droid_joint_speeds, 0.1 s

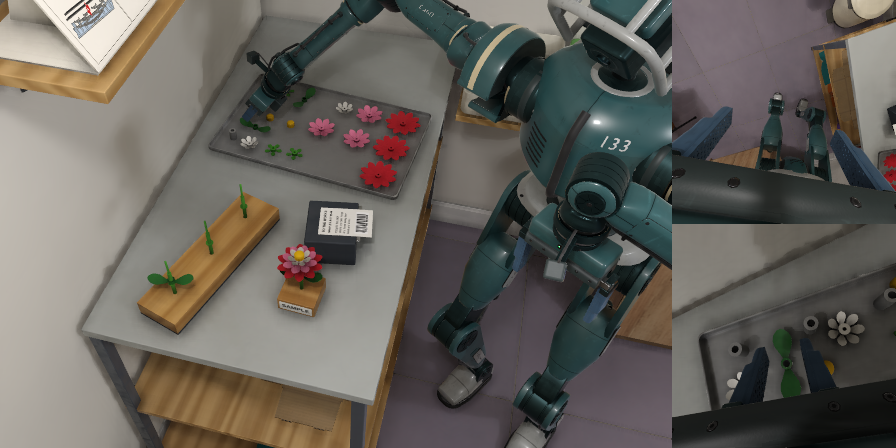R joints 59 102 -103 79 62 -30 -103, 232 -786 56, 18 -54 -82, -95 -32 0, 36. L joints 112 38 -77 104 -66 110 -108, 390 147 400, 0 0 -100, 0 -100 0, 110. Torso joints 421. Base. Camera 997 346 1197, -44 -47 -76, -73 68 0

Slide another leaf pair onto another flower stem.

[-0.01, -0.01, -0.01, -0.02, 0.00, 0.02, 0.00, 0.67, 0.00, 0.00, 0.00, 0.00, 0.00, 0.00, 0.00, 0.00, 0.000, 0.000, 0.000, 0.00]
